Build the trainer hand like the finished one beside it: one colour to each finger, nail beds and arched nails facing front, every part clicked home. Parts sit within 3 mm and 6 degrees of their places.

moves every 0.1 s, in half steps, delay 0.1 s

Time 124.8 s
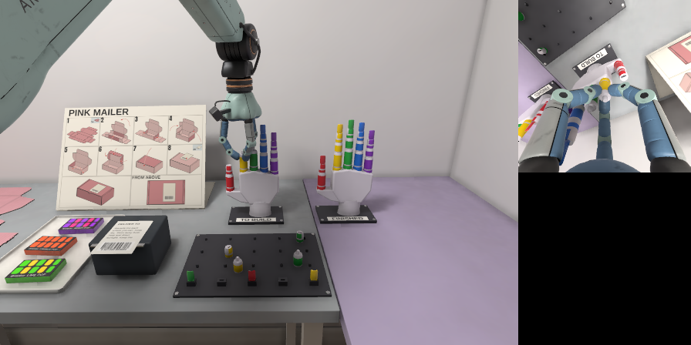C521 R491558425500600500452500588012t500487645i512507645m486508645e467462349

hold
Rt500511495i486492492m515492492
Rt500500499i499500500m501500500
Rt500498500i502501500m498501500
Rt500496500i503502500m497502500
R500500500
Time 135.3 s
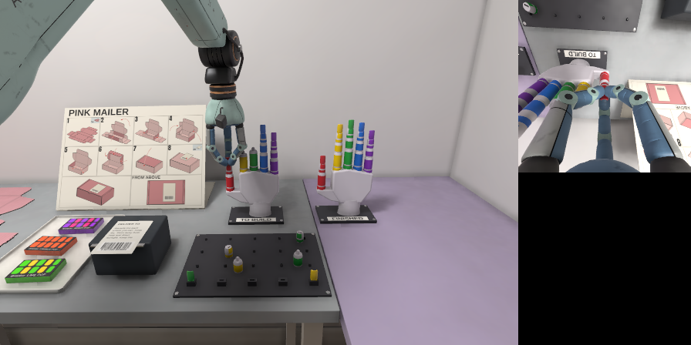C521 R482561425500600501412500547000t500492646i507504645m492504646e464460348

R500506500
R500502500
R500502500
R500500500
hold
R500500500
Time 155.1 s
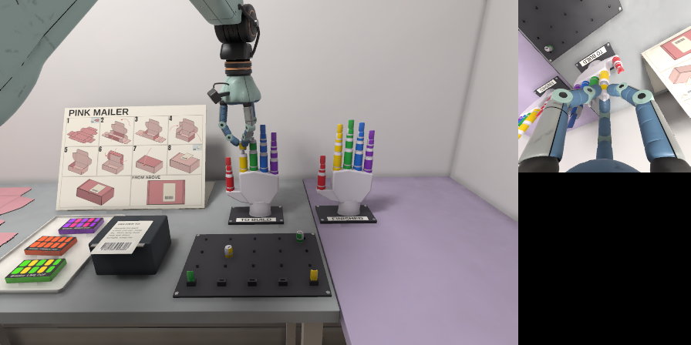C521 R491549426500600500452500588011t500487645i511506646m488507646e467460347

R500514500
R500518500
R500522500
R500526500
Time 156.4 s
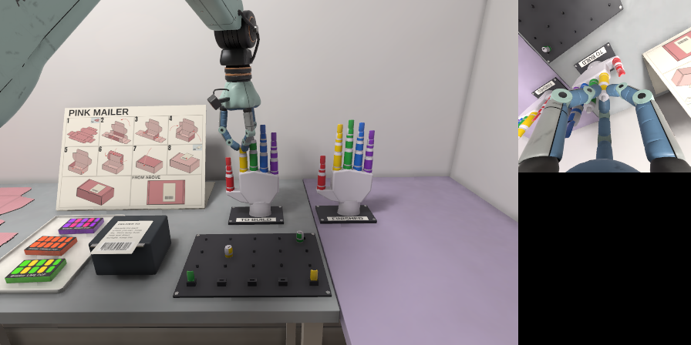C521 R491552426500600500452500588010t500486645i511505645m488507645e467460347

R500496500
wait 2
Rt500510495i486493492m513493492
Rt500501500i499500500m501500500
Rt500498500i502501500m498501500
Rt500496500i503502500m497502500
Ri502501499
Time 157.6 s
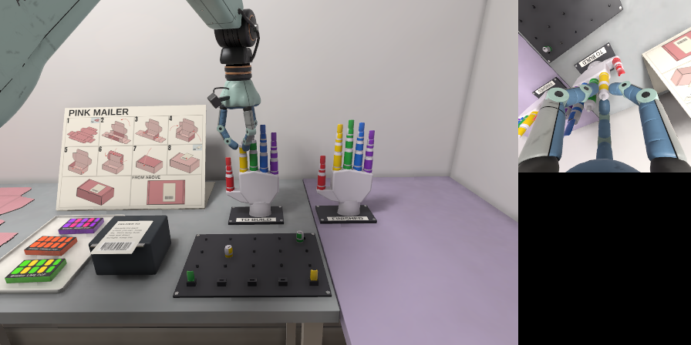C521 R491551426500600500452500588021t500481646i516508646m483509646e467460347

R500484500m499501501
R500472500i501501500
R500464500t500499500
R500462490
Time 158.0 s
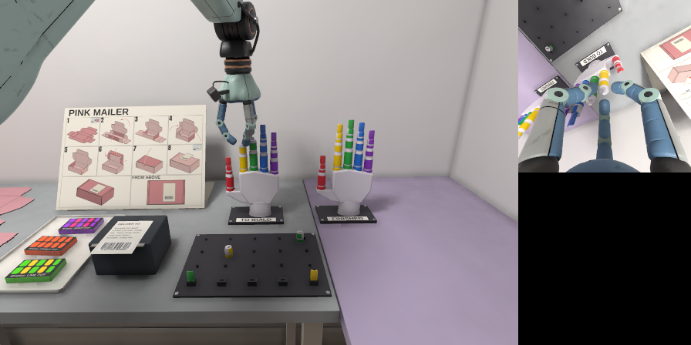C521 R491546426500600500452500588025t500480646i518510646m482510647e466458346

R500462474500502500500
R503476454500506500500
R513504431500512500500
R526534429500516500500
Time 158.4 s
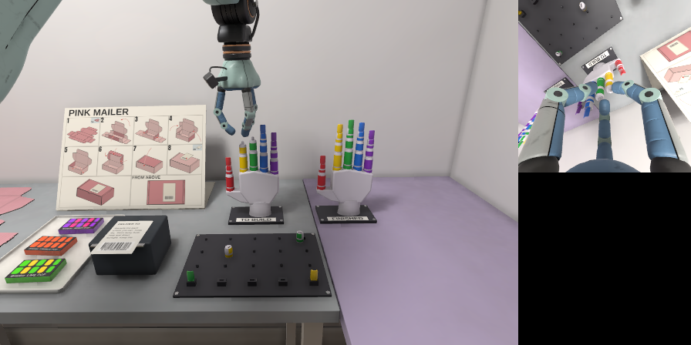C521 R492542416500600501456500590025t500479646i518510646m482510647e466451338

R541560441499518502500
R551574458499520502500
R554580466498522499500
R556578468498522499500
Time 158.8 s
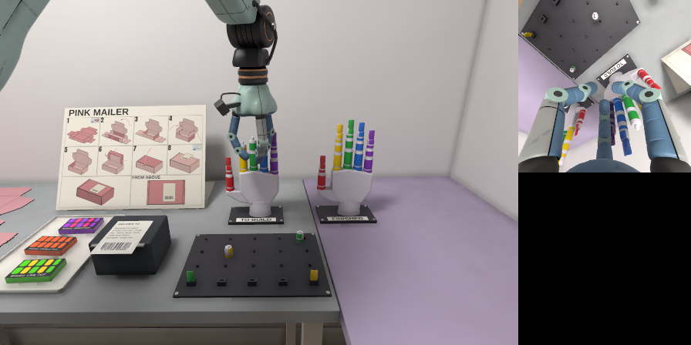C521 R502556406500600500470500595025t500479646i518510646m482510647e471451336

R556580468500522500500
R558582469500522500500
R556580471501520498500
R551576471501518498500
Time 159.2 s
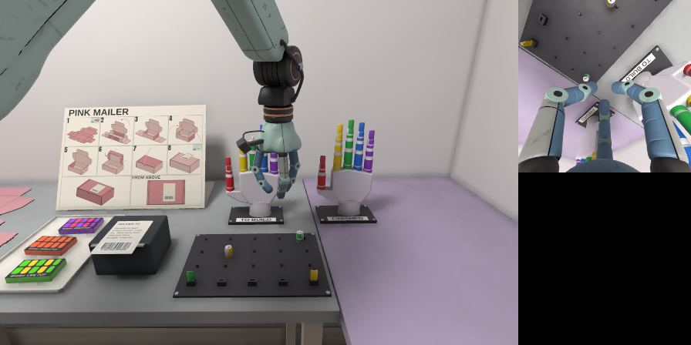C521 R514574399500600500486500599025t500479646i518510646m482510647e479458340

R545570475500514500500
R536560480500508500500
R524544486
R512528491
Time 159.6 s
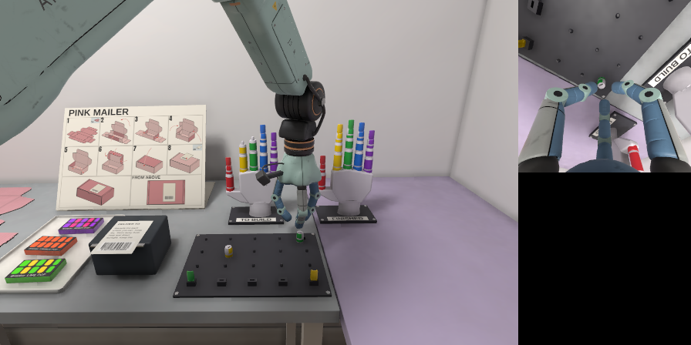C521 R522587394499600500493500600025t500479646i518510646m482510647e486465342

hold
hold
hold
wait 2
R500512500
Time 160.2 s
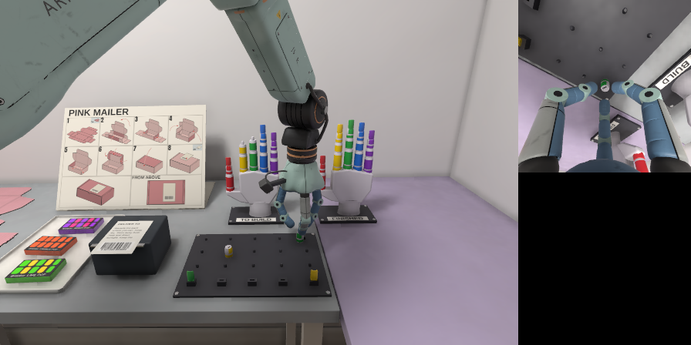C521 R523588394500600500493500600025t500479646i518510646m482510647e486466342

R500524500
R500526500
R500520503
R499514502
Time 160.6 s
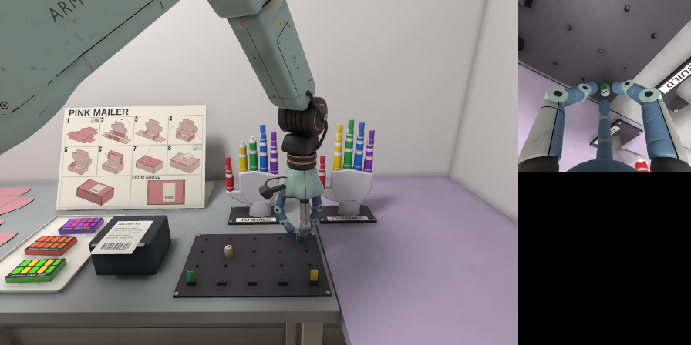C521 R523592394500600500493500600025t500479646i518510646m482510647e487469344

R500510500
hold
hold
hold
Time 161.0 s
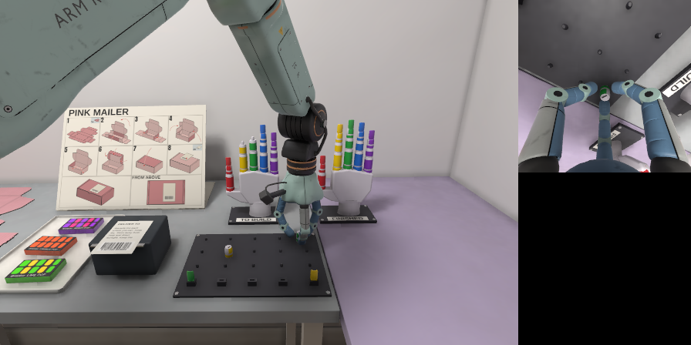C521 R523594394500600500493500600025t500479646i518510646m482510647e487469344

Rt500505500i496498500m505497500
hold
Ri496498500m505497500
Rt500505500i496498500m505497500
Ri496498500m505497500
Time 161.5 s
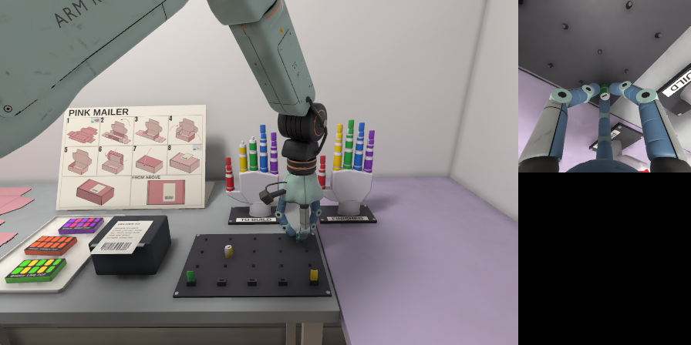C521 R523594394500600500493500600015t500484646i514508647m487507647e487469344

Rt500505500i496498500m505497499
Rt500503499i495498498m505497497
Rt500508495i489494493m512493492
Rt500513492i483490489m518490488
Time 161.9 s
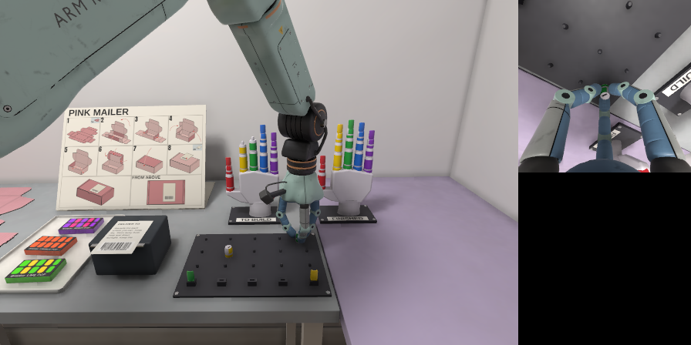C521 R523594394500600500493500600011t500486647i513507647m489506647e487469344

Ri483490489
R500492500
R500478500
R495460503
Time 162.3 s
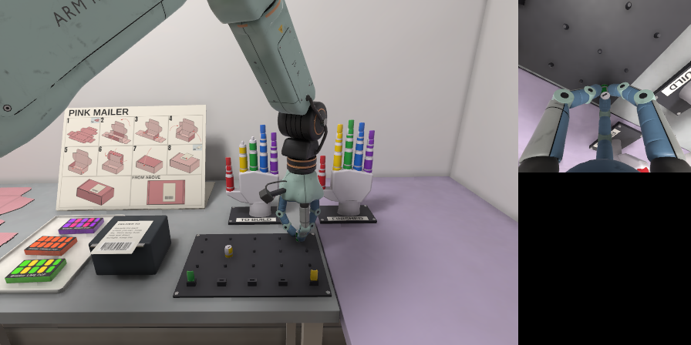C521 R523592394500600500493500600010t500487646i512507646m490506646e487468344

R485444509498498499500
R474428517498492499500
R463418524500488500500
R458408528499484502500
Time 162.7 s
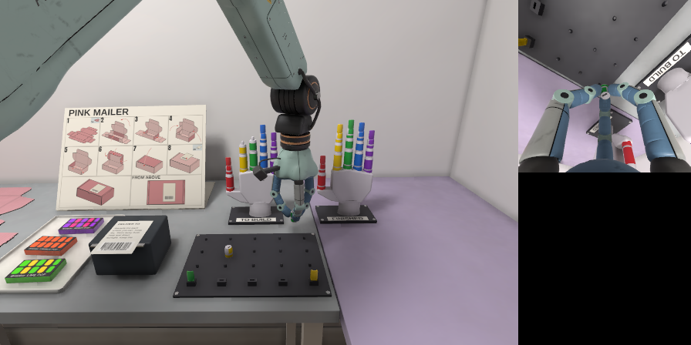C521 R518577398501600500488500599010t500487646i512507646m490506646e481460340

R458408528499480502500
R458406531500478500500
R455406531500478500500i484490490m515489490
R455406531499478502500
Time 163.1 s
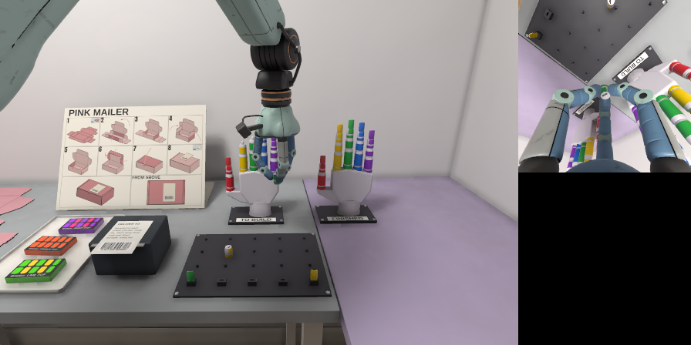C521 R508557404501600500473500596010t500487646i512507646m490506646e473452336

R457408532499478502500
R460412537500480500500
R462418549500482500500
R472442562500484500500
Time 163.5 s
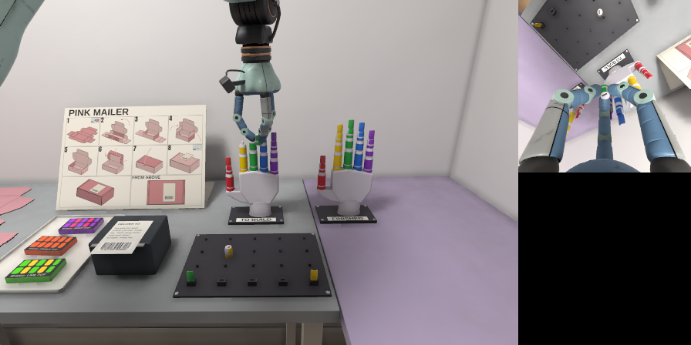C521 R499538412501600500459500591010t500487646i512507646m490506646e468449336

R486476576500486500500
R496510566500490503500
R500530538
R500528513t500511495i487492492m513491492
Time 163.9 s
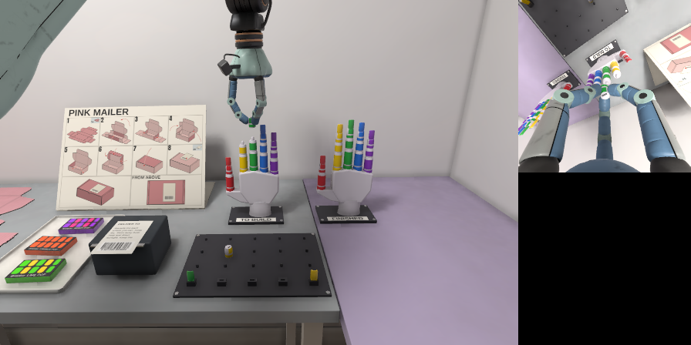C521 R498537425499600500452500588010t500487646i512507646m490506646e469458345

R500512503501500498500t500508496i490493494m510493494
hold
hold
Rt500509495
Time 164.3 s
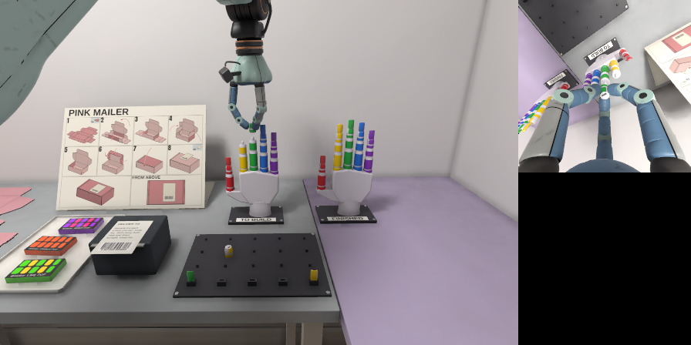C521 R498539426500600500452500588010t500486646i512506646m490506646e469459345

hold
hold
R502508501499504504500t500511494i487492492m512491492
R500514503498506509500
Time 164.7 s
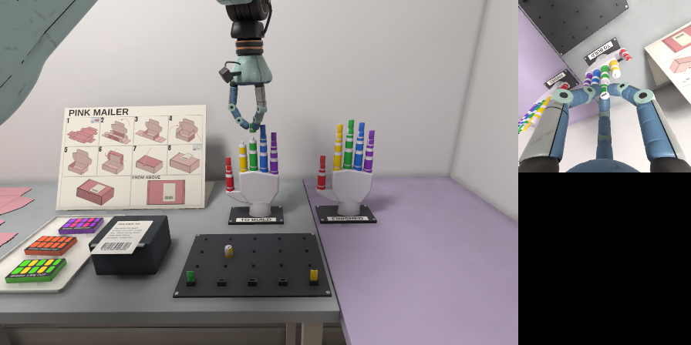C521 R498539426499600500453500588010t500486646i512506646m490506646e469459346

R502516504
R502514501
R500514500
R500514500t500512494
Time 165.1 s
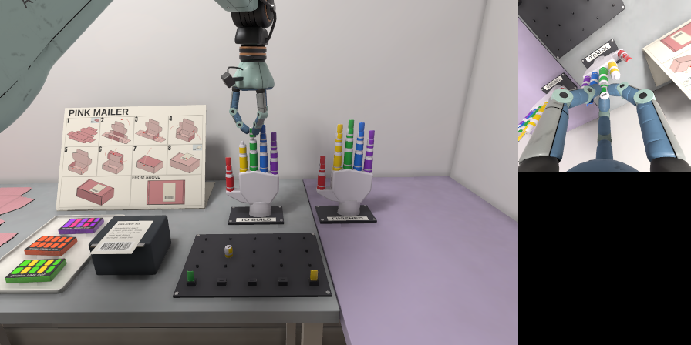C521 R498542426496600499454499589010t500486646i512506646m490505646e470461347

R502520501t500513494i485491491m514490491
R500524500t500515492i483490489m516489489
R500526500t500517491i482489487m518488487
R500528500i482489488m518488488
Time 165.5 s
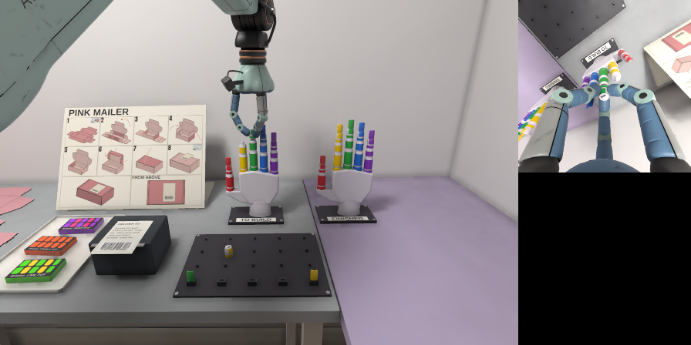C521 R498544426496600500454498589009t500486646i511506645m490505645e470462347

Rt500516492i481490488m520489487
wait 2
R500510500
R500504500
R500500500
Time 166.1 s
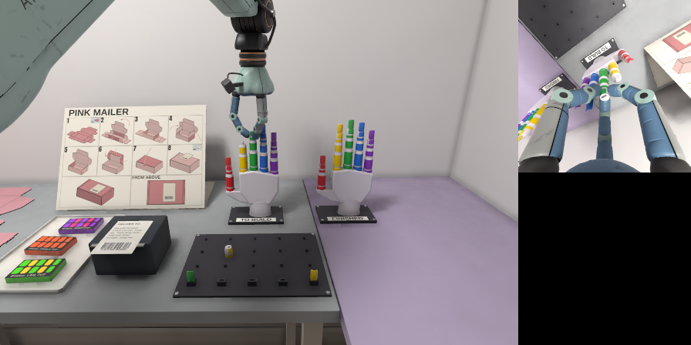C521 R498544426496600500454499589009t500486645i512507645m490506645e470462347

R501498498
R501498498
hold
hold
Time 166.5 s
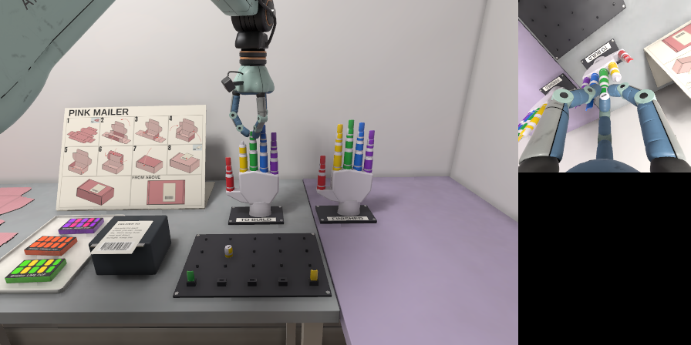C521 R498544426496600499454499589010t500486646i512507645m490506646e470462347

R500500500
Rt500512494i485491491m516491490
Rt500504498i495497497m506497497
Rt500499500i501501500m499500500
Rt500497500i503502500m497502500
Rt500495500i504502500m496502500
hold
Ri502501500m496502500
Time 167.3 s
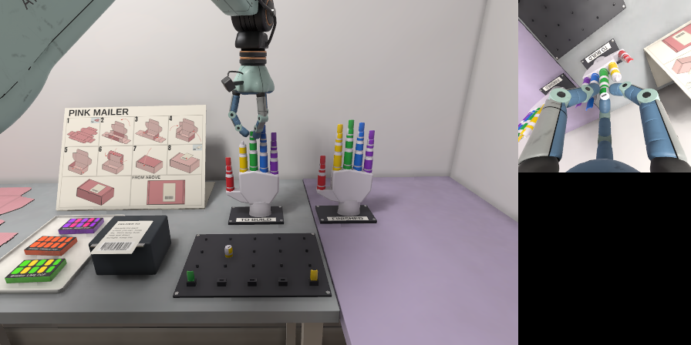C521 R498544426496600499454499589019t500481646i516509645m486508646e470462347

Rm496502500
R500498500t500499500i501501501
R500488500i502501501
R500476500
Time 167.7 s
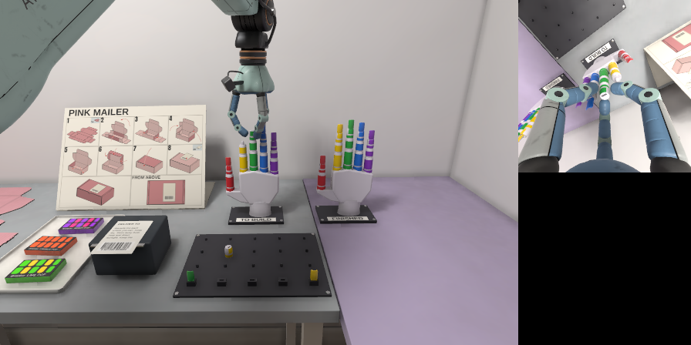C521 R498543426496600499454499589024t500480646i517510646m483510646e470461347

R500468500
R500464497t500499500
R499462482500496500500
R500464462500490500500
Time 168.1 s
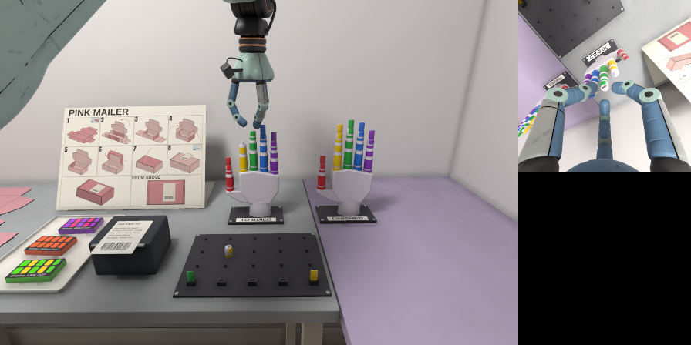C521 R498535425496600499453499588025t500479646i518510646m483510646e470458344

R495492435498480499500
R489526417498470499500
R482556422501462498500
R481576434501458498500
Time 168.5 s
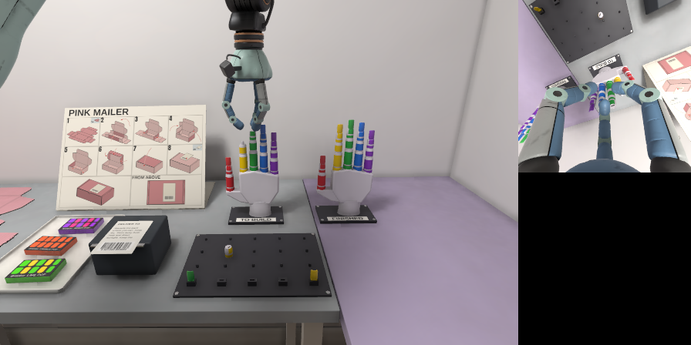C521 R496539409497600499436499577025t500479646i518510646m483510646e467447334

R479588443498454499500
R478594447498450499500
R477592449501450498500
R478592447501450498500
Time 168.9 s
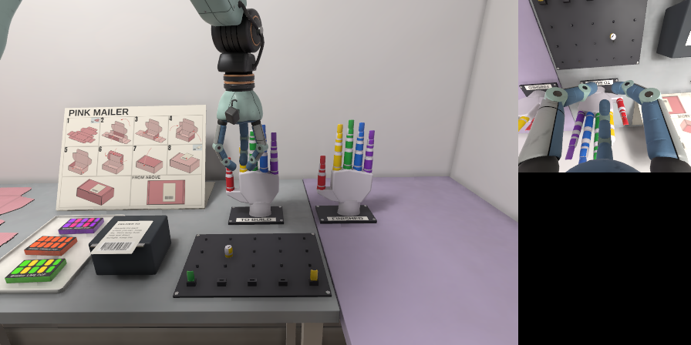C521 R491559397499600499413499549025t500479646i518510646m482510646e466446332

R478590447501454498500
R478590450501460498500
R480586454501466498500
R482578458501474498500
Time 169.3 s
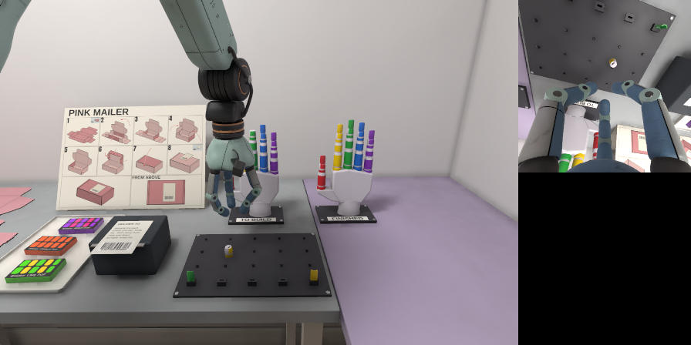C521 R486579386500600500402500520025t500479646i518510646m482510646e467448335

R488558470500486500500
R492540484500494500500
R496522492
hold
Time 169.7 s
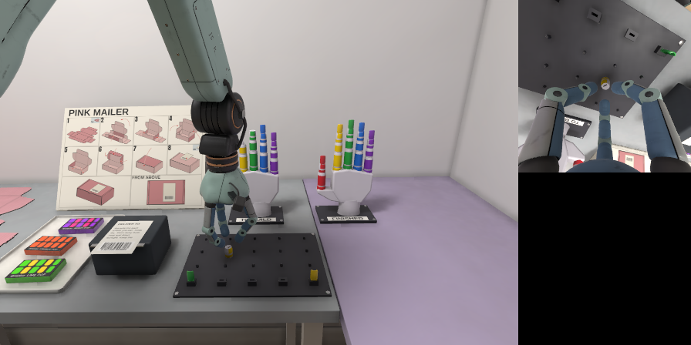C521 R484588381500600500401500513025t500479646i518510646m482510646e468452338

hold
hold
hold
R500512500
R500524500
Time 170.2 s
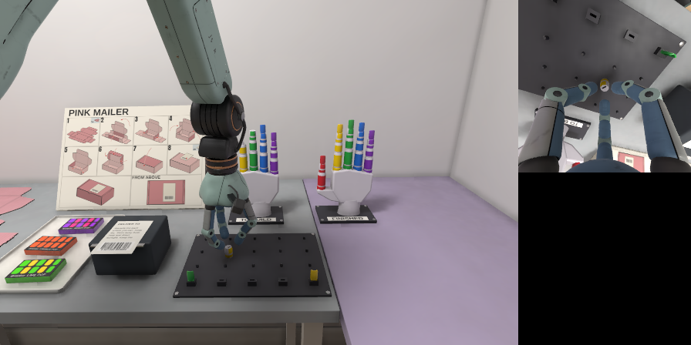C521 R484589381500600500401500513025t500479646i518510646m482510646e469452339

R500526500
R502522501
R500514500
R500510500
